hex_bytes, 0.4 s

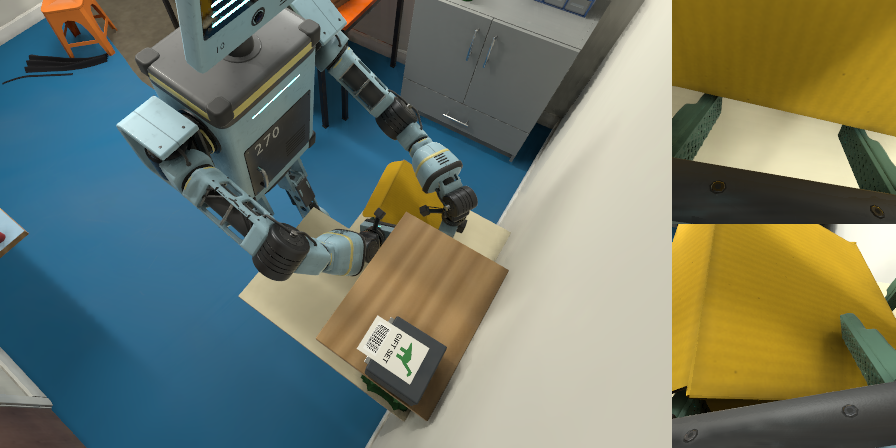R 148 1067 573, 53 47 71, 85 -33 -41, 88. L 310 1119 535, 0 100 -2, 43 2 90, 96. Base. Camera 1936, -3 89 46, 100 3 0

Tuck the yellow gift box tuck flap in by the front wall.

7F777D81A903708976329800800800800800800218800800800
